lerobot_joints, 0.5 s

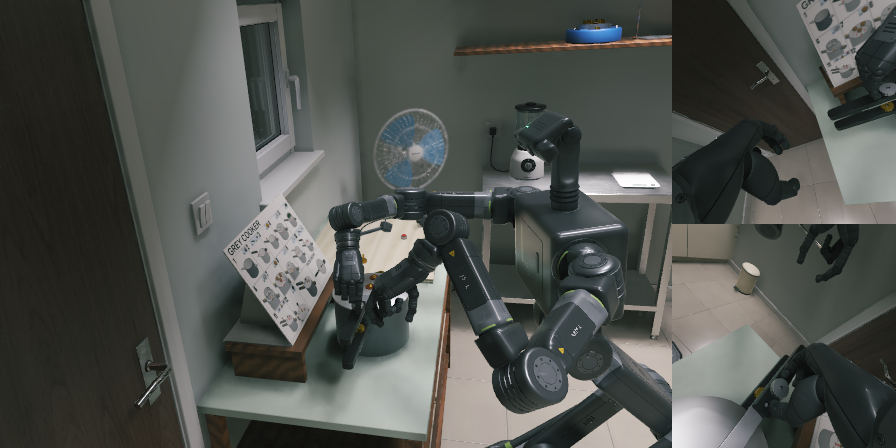R joints 94 18 -77 72 107 -72 -37, 530 24 202, 0 0 -100, 2 100 0, 22, tips 15 21 124, 15 72 126, 7 43 74, -10 40 66, -21 39 60. L joints 78 49 -34 117 64 -113 47, 459 261 304, 0 0 -100, -100 -3 0, 44, tips 15 -17 124, 24 -76 125, 6 -77 126, -10 -41 66, -21 -39 60. Torso joints 257. Base. Camera 545 1216 911, 2 -93 -38, -100 1 -7
{"right_j1.pos": 93.7, "right_j2.pos": 18.3, "right_j3.pos": -77.2, "right_j4.pos": 72.0, "right_j5.pos": 107.3, "right_j6.pos": -71.7, "right_j7.pos": -37.0, "right_grip.pos": 22, "right_thumb_x.pos": 14.8, "right_thumb_y.pos": 20.8, "right_thumb_z.pos": 124.5, "right_index_x.pos": 15.4, "right_index_y.pos": 71.6, "right_index_z.pos": 125.6, "right_middle_x.pos": 6.7, "right_middle_y.pos": 43.1, "right_middle_z.pos": 74.1, "right_ring_x.pos": -9.6, "right_ring_y.pos": 39.9, "right_ring_z.pos": 66.1, "right_little_x.pos": -21.2, "right_little_y.pos": 38.9, "right_little_z.pos": 59.8, "left_j1.pos": 78.3, "left_j2.pos": 49.1, "left_j3.pos": -34.4, "left_j4.pos": 116.5, "left_j5.pos": 64.1, "left_j6.pos": -112.9, "left_j7.pos": 46.9, "left_grip.pos": 46, "left_thumb_x.pos": 14.8, "left_thumb_y.pos": -17.2, "left_thumb_z.pos": 124.3, "left_index_x.pos": 23.8, "left_index_y.pos": -76.3, "left_index_z.pos": 125.1, "left_middle_x.pos": 6.1, "left_middle_y.pos": -76.6, "left_middle_z.pos": 125.6, "left_ring_x.pos": -9.9, "left_ring_y.pos": -40.5, "left_ring_z.pos": 66.1, "left_little_x.pos": -21.4, "left_little_y.pos": -39.1, "left_little_z.pos": 59.5, "t1.pos": 257.3, "forward.pos": 0.0, "left.pos": 0.0, "turn_left.pos": 0.0}

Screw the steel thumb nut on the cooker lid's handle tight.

{"right_j1.pos": 93.6, "right_j2.pos": 18.3, "right_j3.pos": -77.2, "right_j4.pos": 72.0, "right_j5.pos": 107.2, "right_j6.pos": -71.6, "right_j7.pos": -37.0, "right_grip.pos": 16, "right_thumb_x.pos": 14.8, "right_thumb_y.pos": 25.0, "right_thumb_z.pos": 124.3, "right_index_x.pos": 15.2, "right_index_y.pos": 68.5, "right_index_z.pos": 125.6, "right_middle_x.pos": 5.7, "right_middle_y.pos": 43.1, "right_middle_z.pos": 74.1, "right_ring_x.pos": -10.6, "right_ring_y.pos": 39.9, "right_ring_z.pos": 66.1, "right_little_x.pos": -20.2, "right_little_y.pos": 38.9, "right_little_z.pos": 59.7, "left_j1.pos": 78.3, "left_j2.pos": 49.1, "left_j3.pos": -34.4, "left_j4.pos": 116.5, "left_j5.pos": 64.1, "left_j6.pos": -112.9, "left_j7.pos": 46.9, "left_grip.pos": 46, "left_thumb_x.pos": 14.9, "left_thumb_y.pos": -17.6, "left_thumb_z.pos": 124.3, "left_index_x.pos": 23.8, "left_index_y.pos": -75.9, "left_index_z.pos": 125.1, "left_middle_x.pos": 6.1, "left_middle_y.pos": -76.0, "left_middle_z.pos": 125.6, "left_ring_x.pos": -9.9, "left_ring_y.pos": -40.5, "left_ring_z.pos": 66.4, "left_little_x.pos": -21.5, "left_little_y.pos": -39.1, "left_little_z.pos": 59.9, "t1.pos": 257.3, "forward.pos": 0.0, "left.pos": 0.1, "turn_left.pos": 0.0}
